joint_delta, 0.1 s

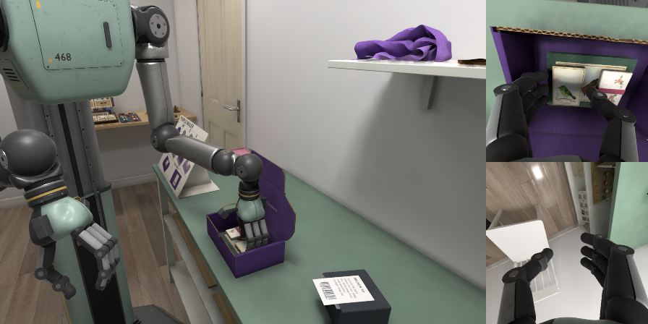R joints -17 -2 2 132 -6 -90 -43, 439 -234 223, 42 0 -91, 63 71 30, 44, tips 0 -32 145, 23 30 147, 0 30 147, -23 30 147. L joints 1 0 -5 91 6 -92 -30, 469 211 56, 0 0 -100, -88 48 0, 59, tips 0 40 145, 23 -38 147, 0 -38 146, -23 -37 146. Torso joints 937. Base. Camera 888 -401 591, -54 76 -36, 81 58 -1

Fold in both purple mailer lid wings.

R499500500501500500500499t500500500i500500500m500500500r500500500 L481511485606503443513501t500501500i500500500m500500500r500500500 B500500500
